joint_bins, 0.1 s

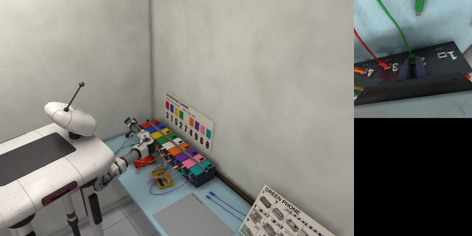R joints 2 90 -97 77 58 -81 90, 847 340 54, 54 -9 -84, 17 98 1, 15. Torso joints 607. Base. Camera -247 -981 1297, 63 57 -53, 68 -73 3

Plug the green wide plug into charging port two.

128 128 128 128 128 128 128 62 128 128 128 128
